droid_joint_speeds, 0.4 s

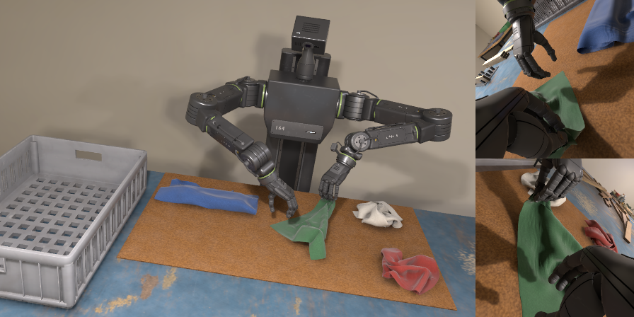R joints 92 29 -101 80 121 -53 -48, 549 -31 55, -1 0 -100, 3 100 0, 36, tips 13 15 104, 18 64 105, 3 64 105, -10 64 102, -24 66 92. L joints 103 56 -110 131 63 -49 45, 440 114 72, 0 0 -100, -77 64 0, 0, tips 16 -39 103, 19 -50 105, 5 -39 106, -10 -38 102, -23 -40 92. Torso joints 620. Base. Camera 1856 -92 807, -91 -6 -41, -11 99 10

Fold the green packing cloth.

[-0.08, -0.10, 0.07, -0.18, 0.05, -0.10, -0.20, 0.55, 0.000, 0.000, 0.000, 0.000, 0.000, 0.000, 0.000, 0.000, 0.000, 0.000, 0.000, 0.000, 0.000, 0.000, 0.000, 0.00, 0.00, 0.00, 0.00, 0.00, 0.00, 0.00, 1.00, 0.000, 0.000, 0.000, 0.000, 0.000, 0.000, 0.000, 0.000, 0.000, 0.000, 0.000, 0.000, 0.000, 0.000, 0.000, 0.000, 0.000, 0.000, 0.000]
